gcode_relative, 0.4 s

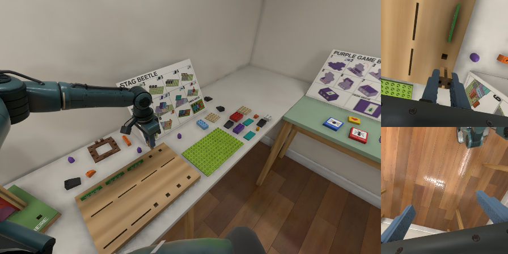R 271 -388 281, 1 1 -100, 0 100 1, 110. L 512 302 95, 1 0 -100, 50 87 1, 19. Base. Camera 110 22 584, 72 20 -66, 27 -96 0

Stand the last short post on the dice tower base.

T2 G91 G1 X-91.7 Y64.2 Z3.5 A0.0 B0.0 C7.5 S0.1
